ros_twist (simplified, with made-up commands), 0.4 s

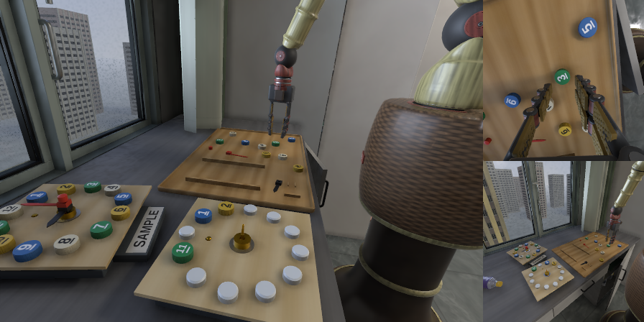R 519 -101 71, 0 1 -100, -100 -2 0, 40. Base. Camera 300 835 334, 33 -86 -39, -92 -38 5

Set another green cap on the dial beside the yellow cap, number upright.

twist: {linear: {x: 0.002, y: -0.016, z: -0.022}, angular: {x: -0.01, y: 0.01, z: 0.03}}
gripper: {position: 0.040}
cmd_vel: {linear: {x: 0.000, y: 0.000}, angular: {z: 0.000}}
